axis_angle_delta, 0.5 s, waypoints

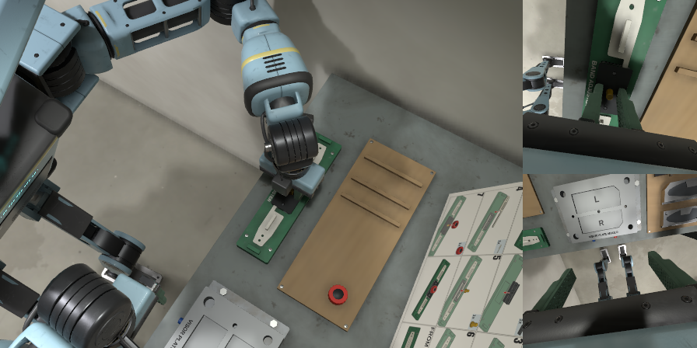R 427 -48 258, 0 0 -100, 0 -100 0, 110. L 475 332 25, 1 0 -100, 100 -6 1, 22. Base. Camera 653 -46 1044, -22 34 -91, 87 48 -3

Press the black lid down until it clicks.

right position: 0.3 0.1 0.0; rotation: -0.43 0.90 -0.02 0.1
left position: 0.0 0.0 -0.1; rotation: -0.21 0.98 0.00 0.4
base: 0.0 0.0 0.0
